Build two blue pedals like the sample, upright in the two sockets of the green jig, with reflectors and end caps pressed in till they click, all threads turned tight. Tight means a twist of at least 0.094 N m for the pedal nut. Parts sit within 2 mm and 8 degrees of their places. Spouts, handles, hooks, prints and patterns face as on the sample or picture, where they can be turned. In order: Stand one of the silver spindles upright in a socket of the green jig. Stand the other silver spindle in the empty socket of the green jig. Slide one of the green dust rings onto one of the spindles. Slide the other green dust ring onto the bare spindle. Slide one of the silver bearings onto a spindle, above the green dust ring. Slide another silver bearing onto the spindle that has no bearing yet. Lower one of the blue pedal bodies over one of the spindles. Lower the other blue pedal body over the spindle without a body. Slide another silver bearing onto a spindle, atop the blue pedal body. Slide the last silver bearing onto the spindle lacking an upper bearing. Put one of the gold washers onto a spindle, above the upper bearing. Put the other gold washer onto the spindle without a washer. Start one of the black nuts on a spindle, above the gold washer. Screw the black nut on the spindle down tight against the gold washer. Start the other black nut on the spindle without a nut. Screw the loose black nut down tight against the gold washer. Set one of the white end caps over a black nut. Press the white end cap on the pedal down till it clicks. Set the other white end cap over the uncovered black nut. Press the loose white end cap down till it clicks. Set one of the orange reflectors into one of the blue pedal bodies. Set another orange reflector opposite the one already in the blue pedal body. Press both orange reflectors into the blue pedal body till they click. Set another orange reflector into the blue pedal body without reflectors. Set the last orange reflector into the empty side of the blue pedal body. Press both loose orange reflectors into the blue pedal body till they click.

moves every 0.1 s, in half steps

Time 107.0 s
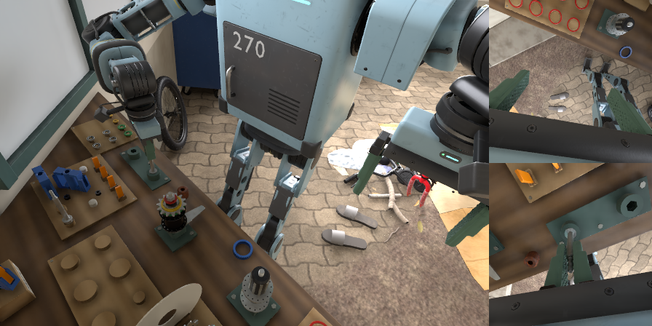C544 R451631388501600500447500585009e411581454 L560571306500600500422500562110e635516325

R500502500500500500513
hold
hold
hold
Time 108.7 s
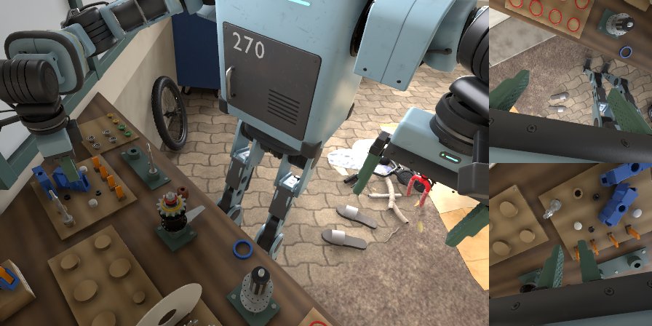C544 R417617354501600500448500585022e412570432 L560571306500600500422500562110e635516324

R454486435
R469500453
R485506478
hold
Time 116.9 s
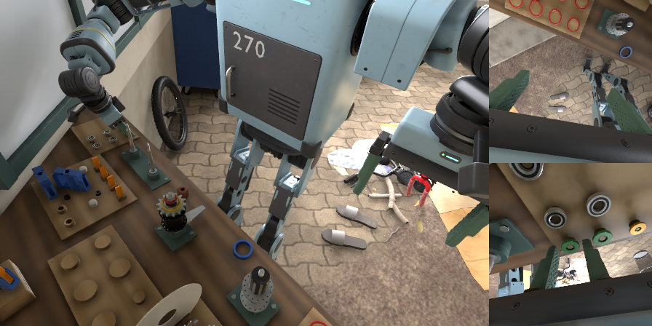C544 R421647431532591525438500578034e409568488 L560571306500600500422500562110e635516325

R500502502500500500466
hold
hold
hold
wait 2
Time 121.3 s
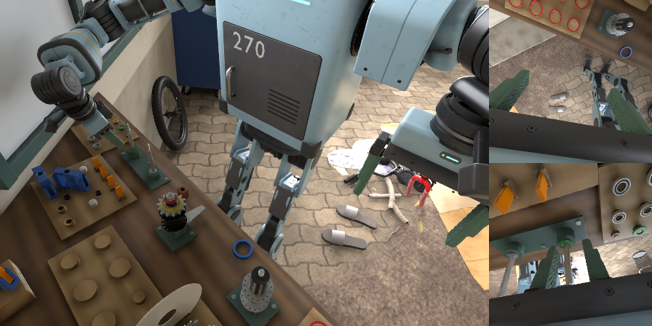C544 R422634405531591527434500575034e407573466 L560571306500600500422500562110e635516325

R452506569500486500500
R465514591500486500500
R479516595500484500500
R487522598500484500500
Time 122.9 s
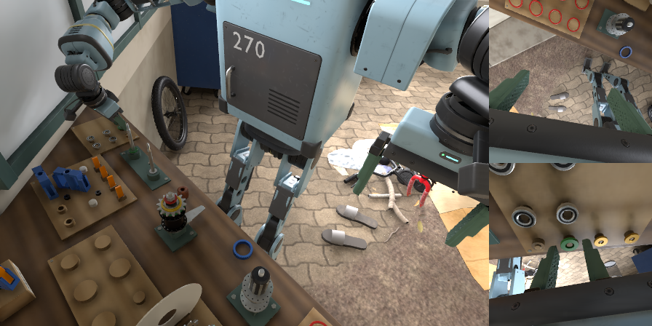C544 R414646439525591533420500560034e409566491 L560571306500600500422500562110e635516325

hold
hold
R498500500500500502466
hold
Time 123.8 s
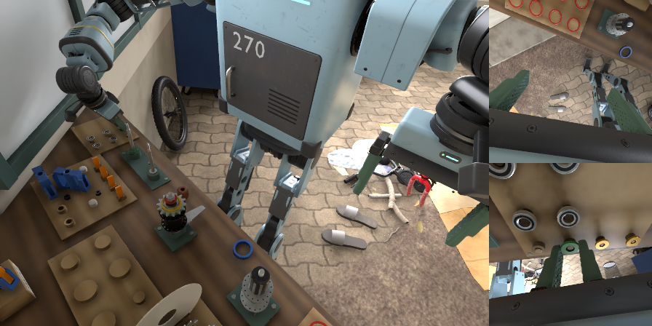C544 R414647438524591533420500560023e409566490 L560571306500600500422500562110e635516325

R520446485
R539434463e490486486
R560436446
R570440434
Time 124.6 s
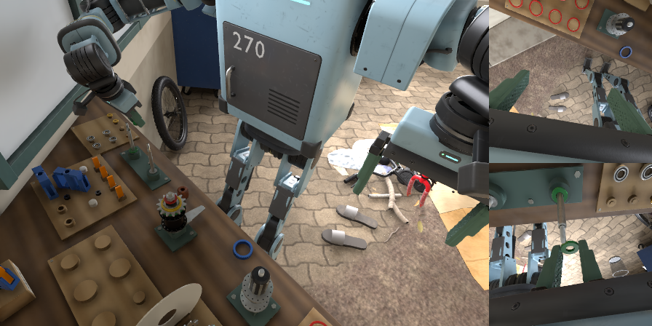C544 R439623413524591533420499560023e406570472 L560571306500600500422500562110e635516325

R569464416498500498500e495490396
R563470412e500478390
R555478412e505476390
R533488421500500500500e513482412
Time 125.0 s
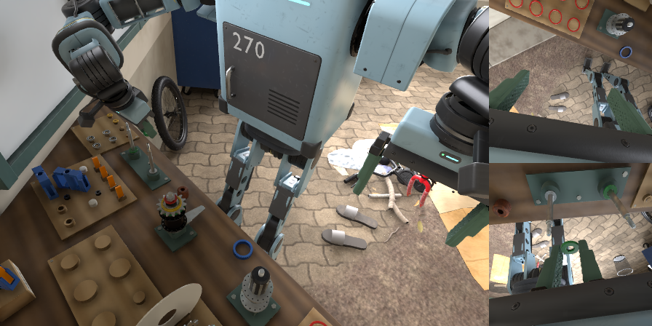C544 R451617394524591533420500560023e406567448 L560571306500600500422500562110e635516324

R510500442e514494442
R499504470
R498504490
hold
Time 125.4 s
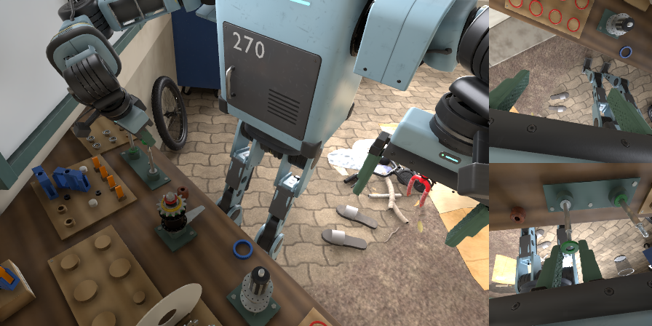C544 R451617388524591533420500560023e407566441 L560571306500600500422500562110e635516324

hold
hold
R500510502
R500522504
R500534502
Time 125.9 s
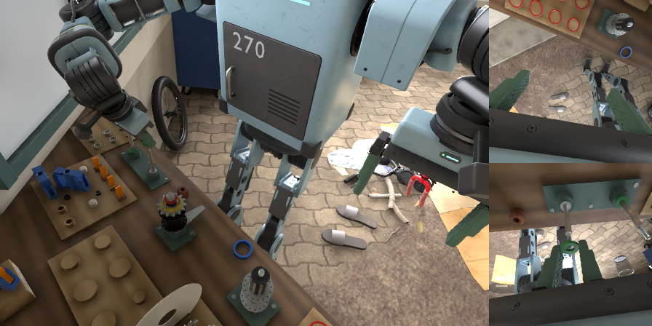C544 R451620388524591533420500560023e408567441 L560571306500600500422500562110e635516325

R500540500
R502552500
R500562500
R500570500
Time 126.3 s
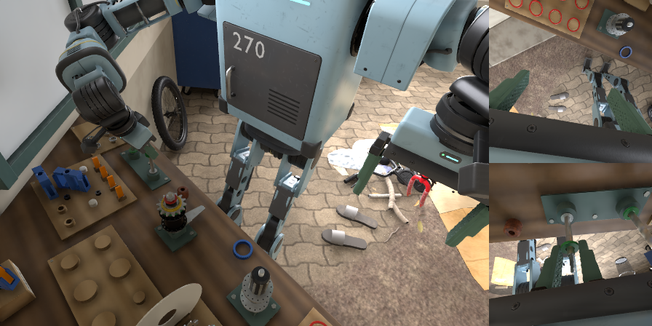C544 R451630388524591533420500560023e409572441 L560571306500600500422500562110e635516325

R500570500
R500558500
R500540498500500500511
R500522498
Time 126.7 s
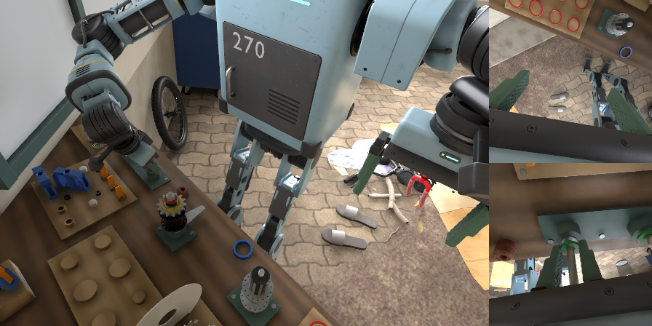C544 R451643388524591533420500559027e412577441 L560571306500600500422500562110e635516325

R500508500
hold
hold
hold
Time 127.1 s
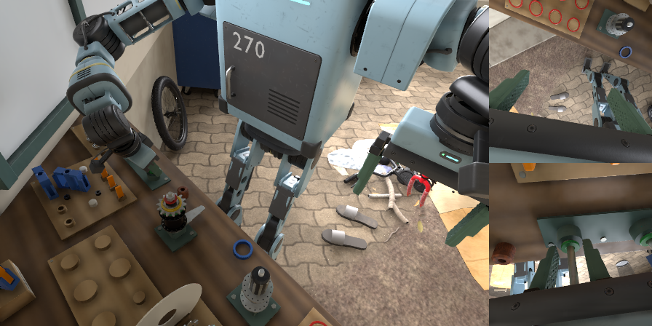C544 R451644388524591533420500559034e412578441 L560571306500600500422500562110e635516325

R494476492
R489456484
R481456475
R475470475
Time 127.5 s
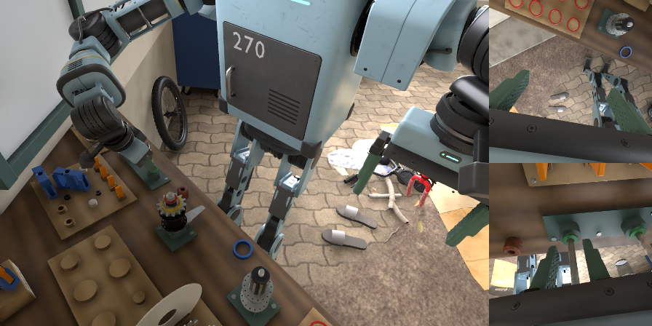C544 R448636385524591533420500560034e411575439 L560571306500600500422500562110e635516325

R455478481e492476494
R434486496
R423496526
R422504554
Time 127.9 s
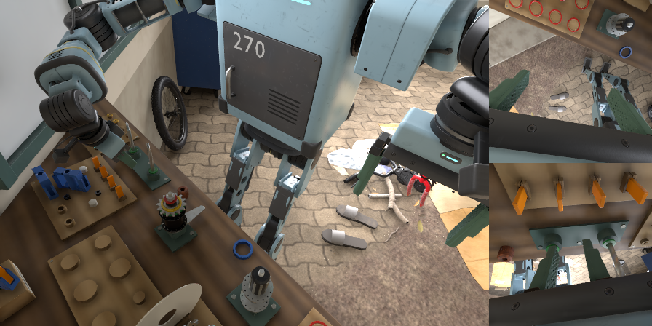C544 R434634387524591533420500560034e409571442 L560571306500600500422500562110e635516325

R430508572
R435510580
R441512584
R445516586
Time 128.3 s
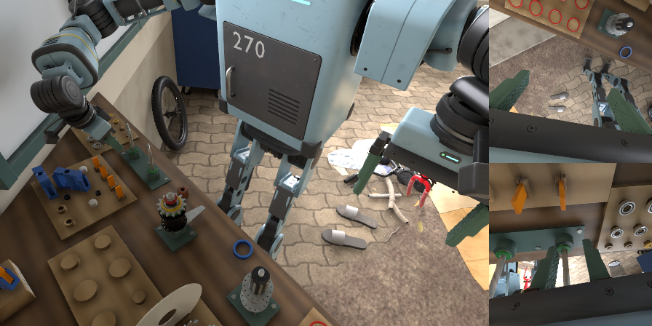C544 R421636405524591533420500560034e405568459 L560571306500600500422500562110e635516325

R449520586e491478580
R455522583
R466522567500500500500
R479522543
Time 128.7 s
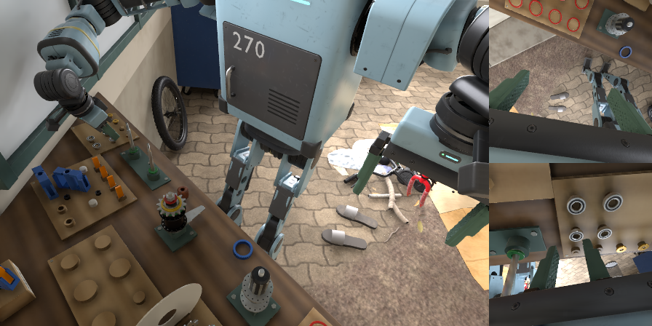C544 R413640419524591533420500560034e404565474 L560571306500600500422500562110e635516325

R489514522
hold
hold
hold
hold
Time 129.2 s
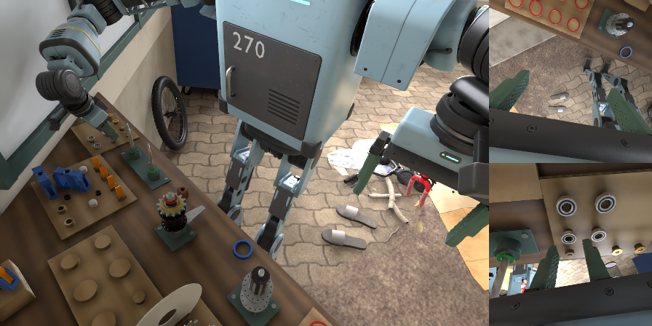C544 R412642422524591533420500560034e405564476 L560571306500600500422500562110e635516325

R500512500
R500522500
R502522500
R502512498
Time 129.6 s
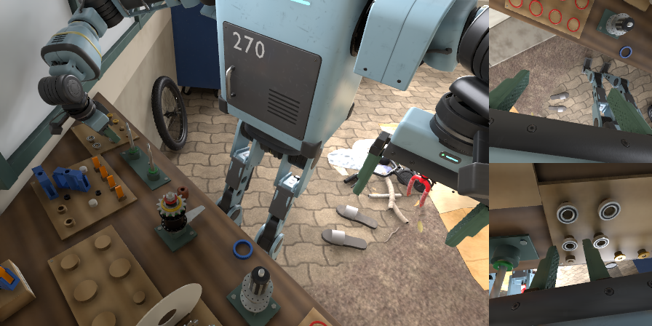C544 R412645422524591533420500560034e405566475 L560571306500600500422500562110e635516325

hold
hold
R500500502500500500466
hold
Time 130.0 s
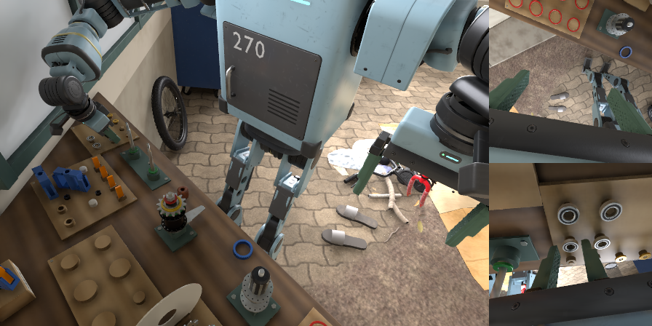C544 R412646422524591533420500560031e405566475 L560571306500600500422500562110e635516325

hold
hold
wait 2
R502472498
R508440494
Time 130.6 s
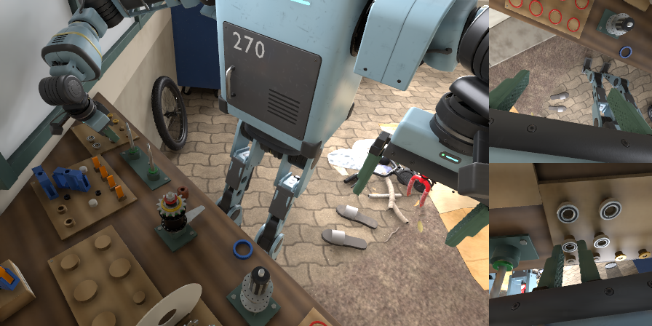C544 R412644422524591533420500559020e405565475 L560571306500600500422500562110e635516325

R523414483
R537406475
R549406468
R557416464e491480470
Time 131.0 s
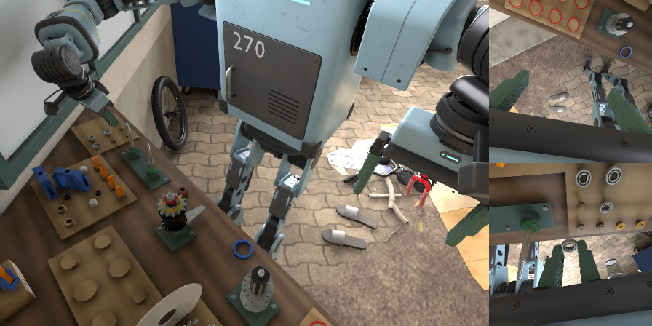C544 R419625417524592532420500560020e403560475 L560571306500600500422500562110e635516325

R561432462
R559450462
R543484471
R522512485
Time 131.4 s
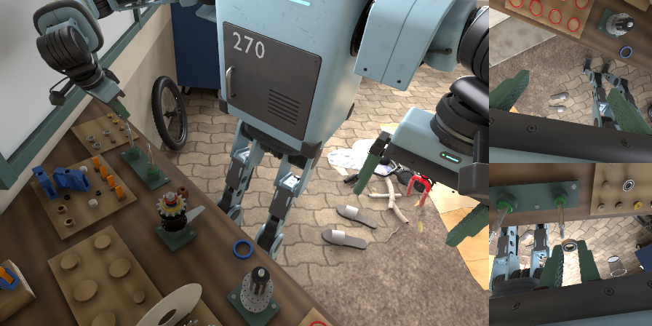C544 R431614409524591533420500560020e402559466 L560571306500600500422500562110e635516325

R510518494
hold
hold
hold
hold
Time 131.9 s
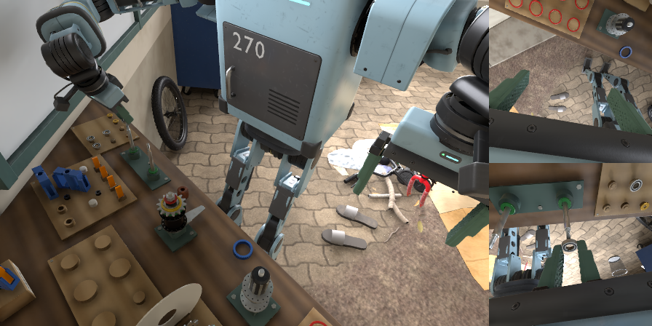C544 R432617408525591533420500560020e402560465 L560571306500600500422500562110e635516325

R500510500
R500522500
R502532500
R502538500
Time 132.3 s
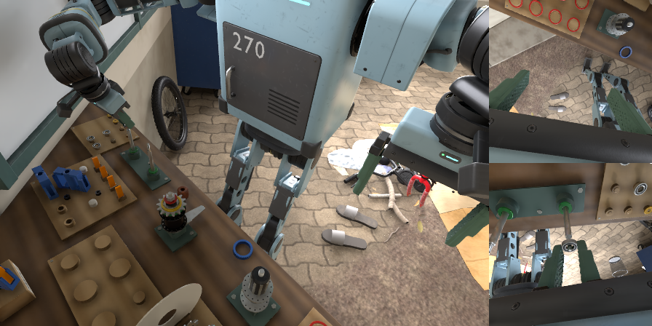C544 R432621408525591533420500560020e403562465 L560571306500600500422500562110e635516324

R500550500
R500560500
R500566500
R500566498
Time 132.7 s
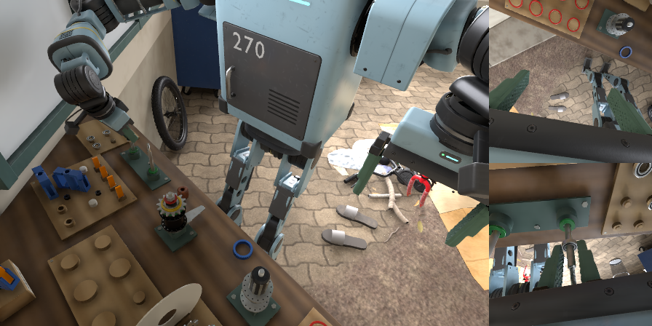C544 R432633408525591533420500560020e404567464 L560571306500600500422500562110e635516324

R500556498
R500540500500500502514
R500520500
R500506500
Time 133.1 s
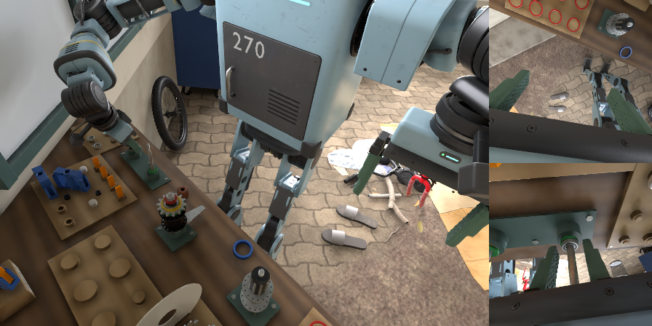C544 R432642408524591533420499559035e406571463 L560571306500600500422500562110e635516324

hold
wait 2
R494474492
R485452481e492476490
R475452473e493474484
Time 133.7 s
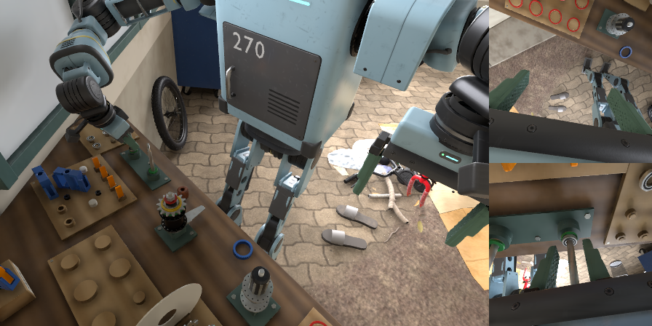C544 R431638407524591533420500560034e405569462 L560571306500600500422500562110e635516325

R465470475500500498500
R438488488
R412504507
R403522533
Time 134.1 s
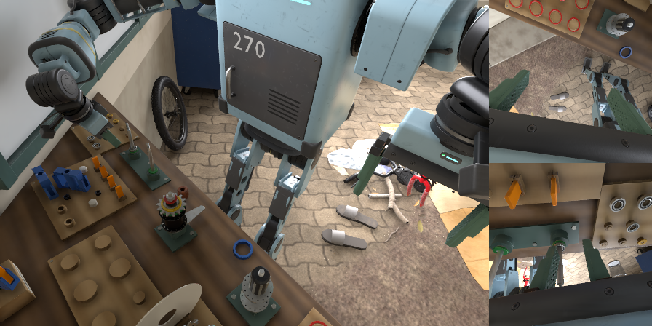C544 R418633404525591533420500560034e404566461 L560571306500600500422500562110e635516325

R411534545
R435540542
R459536529
R481522515
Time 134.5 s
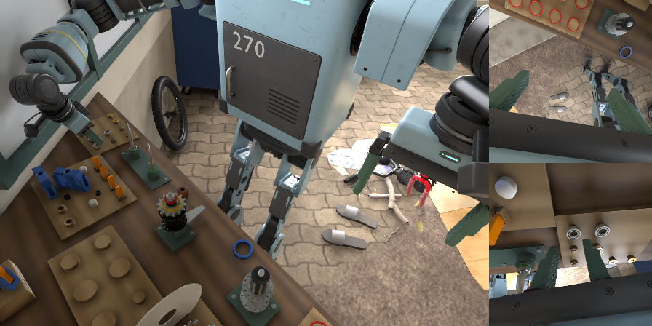C544 R403641413525591533420501560034e404566466 L560571306500600500422500562110e635516325

R494508506
hold
hold
hold
R500512498
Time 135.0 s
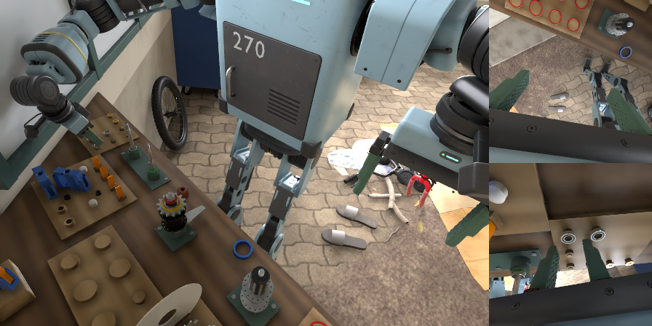C544 R402642414524591533420500560034e404566467 L560571306500600500422500562110e635516325

R502524500
R502522500
R500512500
hold
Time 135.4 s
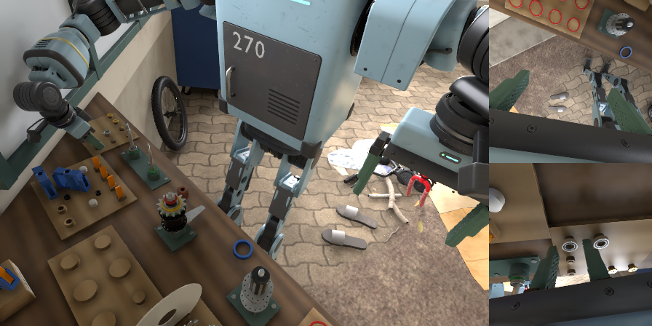C544 R403646414524591533420500560034e405568466 L560571306500600500422500562110e635516325

hold
R500500500500500500466
hold
hold
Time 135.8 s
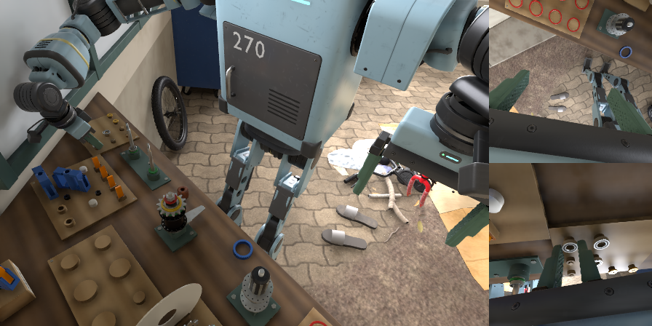C544 R403646414524591533420500560021e405568466 L560571306500600500422500562110e635516325

hold
hold
hold
R506484498
R514464492
